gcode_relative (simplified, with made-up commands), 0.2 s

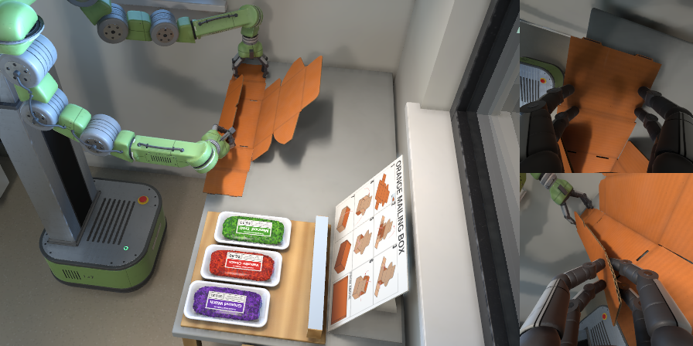R 551 -15 840, 8 86 -51, 74 -39 -55, 0, tips 19 -8 145, 18 8 147, -18 9 149, -18 -8 146. L 582 392 797, 0 0 -100, 97 25 0, 92, tips 18 53 147, 18 -54 147, -18 -51 146, -18 53 147. Base. Camera 824 -1263 2104, -8 66 -75, 99 13 1

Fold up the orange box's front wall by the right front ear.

T1 G91 G1 X-10.2 Y-0.3 Z5.6 A3.1 B-9.1 C4.3 S2.4
T1 M100 (thumb) 0.0 -2.7 0.3
T1 M100 (index) 0.0 0.9 -0.3
T1 M100 (middle) 0.0 1.6 -0.1
T1 M100 (ring) 0.0 -1.8 0.5
T2 G91 G1 X0.0 Y0.0 Z0.0 A0.0 B0.0 C0.0 S76.5
T2 M100 (middle) 0.0 -1.1 0.1
